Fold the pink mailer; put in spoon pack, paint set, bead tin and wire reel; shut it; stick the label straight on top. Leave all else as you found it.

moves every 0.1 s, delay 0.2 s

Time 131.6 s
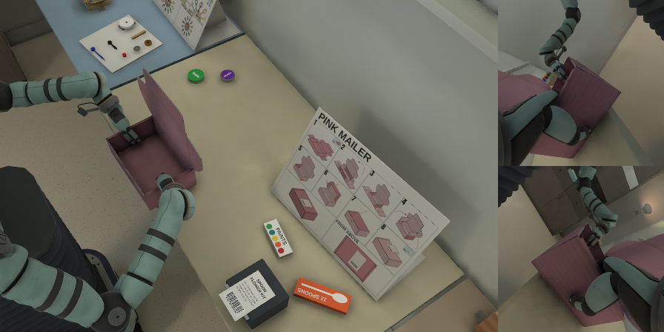C556 R447793428510594534448476582005t511527602i515544603m505545604e425763331 L413796475532595498443521579005t511468603i518452604m503450605e316767493

Rt501513496i500494497
R500502501t501511497i499496499m500494498
R500506501499500499500t501509497i500497499m501495497
R500508501498500499500
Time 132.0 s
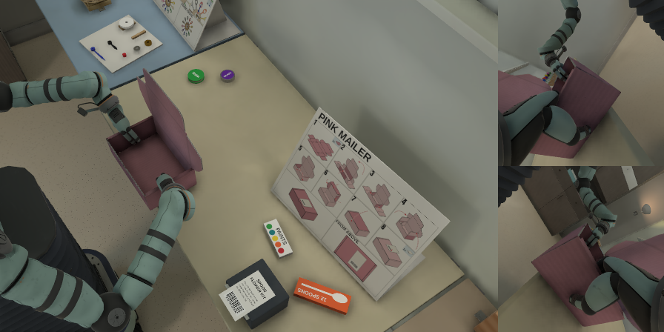C556 R447793428510594534448476582005t511526603i518543603m503545604e425763331 L413796475532595498443521579005t511468603i518452604m503450605e316767493

R500510501497500499500t501510497i500495498
R500509501t502513496i499492497m500491496
R500507501t503514496
R500509501t503513497m500491497
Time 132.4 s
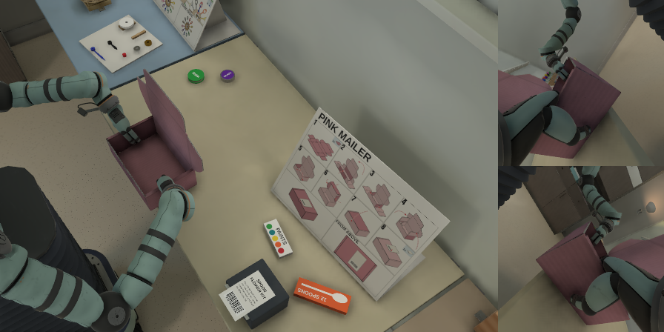C556 R447795428511594531447479582004t510527602i518543604m504545604e425764332 L413796475532595498443521579005t511468603i518452604m503450605e316767493

R500510501
R500510501t504514496i499492497m501494498
hold
R501509500
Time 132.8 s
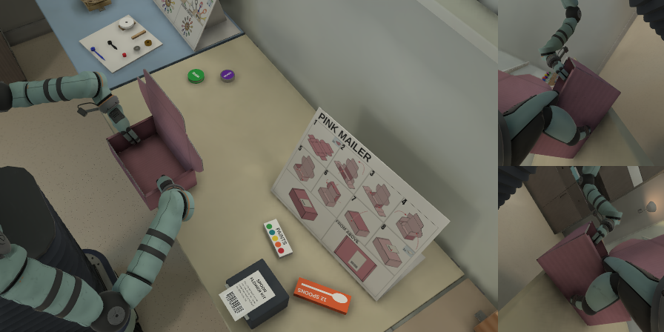C556 R447796428511594531447479582004t509526603i517542604m504544604e425764332 L413796475532595498443521579005t511468603i518452604m503450605e316767493

hold
hold
R501506500 L499506500
R500502499 L499501500
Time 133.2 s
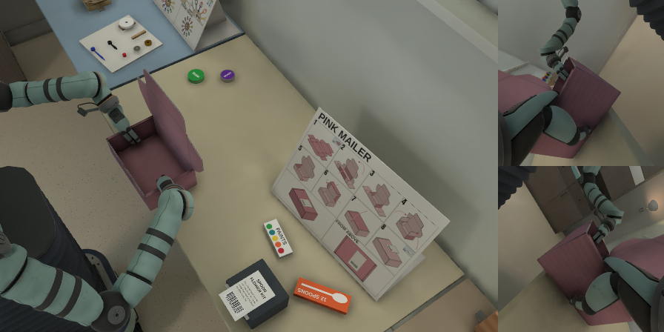C556 R447796428512595530448480583004t509526603i516542604m504544604e425764333 L413796475532595498443521579005t511468603i518451604m503450605e316767493

R499500498501502500500 L501498501500503499500
R496500497501505500500 L503498502500506498500
R495500496 L503498502
L500498500500502499500t502488496
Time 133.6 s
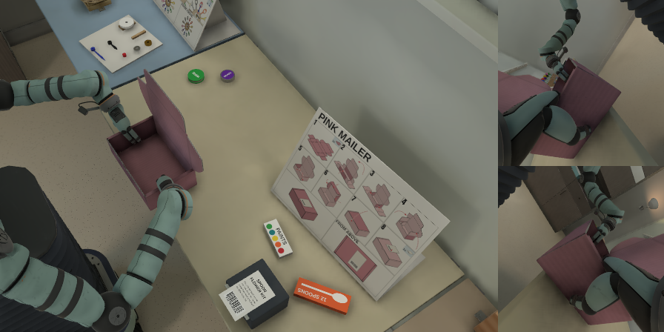C556 R446796428513595529451481585005t510526603i516542604m504544605e424764331 L414796476532595497446521582005t512468603i518451604m503450605e317766494

Lt501492498i500505499m501504499
hold
hold
B505499500
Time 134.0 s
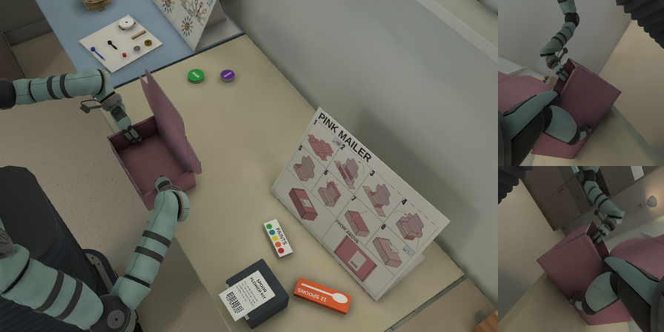C556 R446796427513595530451480585005t510526603i516543604m504544605e424764330 L414795476532595497447521583006t512469603i518451605m504450605e318766494

B515498500
R501501500501501501500t503511497i501494498m499495498 B528497500
Rt503509498i501495498m499496498 B540496499
B549495499
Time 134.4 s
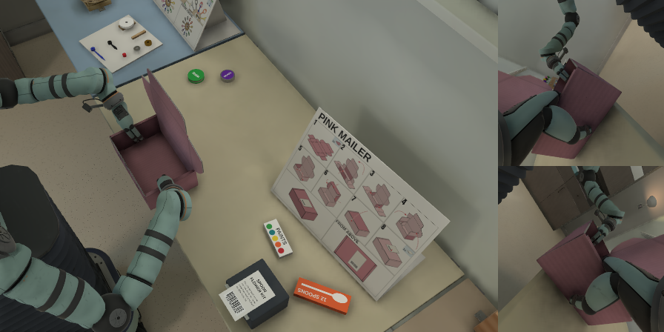C556 R450796429513594530452480585005t510526603i516543604m504544605e429765333 L419795478533594497448521583006t512469603i518451605m504450605e324766497

R503501501 B555495500
Rt503511497 B556495500
Rt503513496i499494497m501495497 B553495500
Rt503515495 Lt501491497i499506498 B548495500
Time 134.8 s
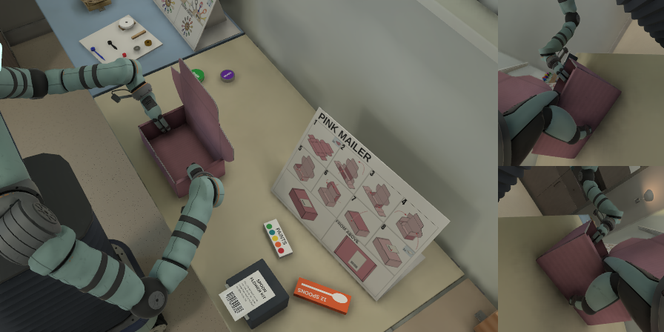C556 R473796441513595530453480586005t510525604i518542604m503544605e450764343 L441796490532595496448521583006t512468603i518451605m504450606e345766508

Ri499493496 Lt501489496i499507497m500505498 B539496499
Ri500493497 Li499508497 B527497499
B514498500
Lt501487495m500505497
